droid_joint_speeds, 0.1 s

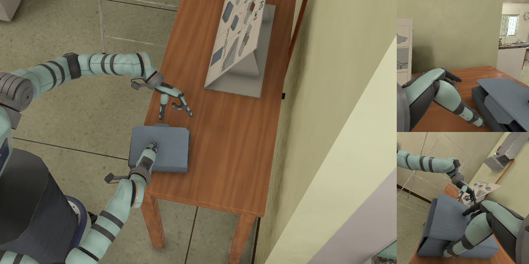R joints 94 22 -69 78 108 -33 -1, 525 210 844, -12 47 -88, 28 86 42, 55, tips 13 -9 103, 13 81 106, 6 37 62. L joints 20 53 20 108 92 -64 50, 573 363 860, 31 -66 -69, -95 -23 -21, 61, tips 13 11 103, 13 -89 104, 5 -36 63. Torso joints 117. Base. Camera 820 -365 2205, -11 45 -89, 97 24 1

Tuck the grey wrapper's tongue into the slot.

[0.00, 0.00, 0.00, 0.00, 0.00, 0.00, 0.00, 0.37, 0.000, 0.000, 0.000, 0.000, 0.000, 0.000, 0.000, 0.000, 0.000, 0.06, 0.02, -0.09, 0.12, -0.15, 0.00, 0.22, 0.25, 0.000, 0.000, 0.000, 0.000, 0.000, 0.000, 0.000, 0.000, 0.000, 0.000, 0.000, 0.000, 0.00]
